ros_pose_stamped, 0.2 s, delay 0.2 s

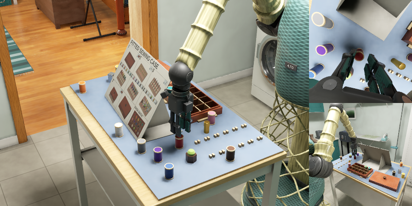R 760 -45 96, 0 -1 -100, -100 -3 0, 34. Base. Camera 1631 1027 1032, -49 -70 -51, -81 59 -3
pose: {position: {x: 0.7596, y: -0.0452, z: 0.0957}, orientation: {x: 0.717, y: -0.697, z: 0.001, w: 0.004}}
gripper: {position: 0.0342}
base: {forward: 0.0000, left: 0.0000, turn_left: 0.000}

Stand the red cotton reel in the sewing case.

pose: {position: {x: 0.7666, y: -0.0480, z: 0.0925}, orientation: {x: 0.717, y: -0.697, z: 0.004, w: 0.001}}
base: {forward: 0.0001, left: 0.0000, turn_left: 0.000}
